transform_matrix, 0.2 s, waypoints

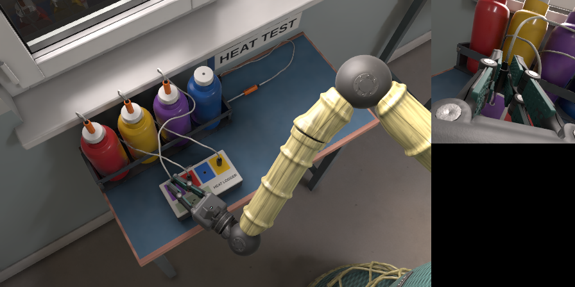R 774 212 114, 99 10 1, 10 -99 0, 15. Base. Camera 449 388 1195, 28 -29 -92, -71 -70 0
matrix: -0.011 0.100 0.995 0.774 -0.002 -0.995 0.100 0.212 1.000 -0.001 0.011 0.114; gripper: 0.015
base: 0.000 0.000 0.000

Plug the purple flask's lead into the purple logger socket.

matrix: -0.007 0.101 0.995 0.773 -0.001 -0.995 0.101 0.212 1.000 -0.001 0.007 0.099; gripper: 0.000
